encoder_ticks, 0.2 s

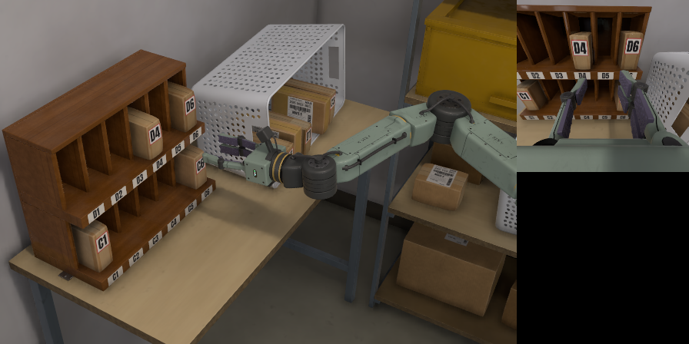R joints 36 95 -91 108 10 -73 -89, 926 148 218, 99 -1 -11, -1 -100 0, 53. Torso joints 610. Base. Camera 229 1133 1037, 42 -69 -59, -85 -52 1
2454,3130,1011,3276,2167,1222,1031,53,610,0,0,2048

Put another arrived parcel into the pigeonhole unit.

2556,3112,994,3375,2135,1231,1044,53,610,0,0,2048
